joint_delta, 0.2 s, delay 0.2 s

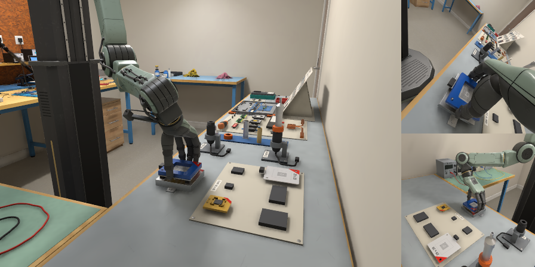R joints 38 17 69 30 -108 -127, 452 -180 45, 3 -1 -100, -4 100 -1, 93, tips 19 2 149, 27 115 152, 6 114 149, -16 115 145. Torso joints 803. Base. Camera 797 -861 381, -35 89 -30, 93 37 0

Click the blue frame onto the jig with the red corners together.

R498508463496523489485t503559489i500472501m500479498r500490501 B500500500
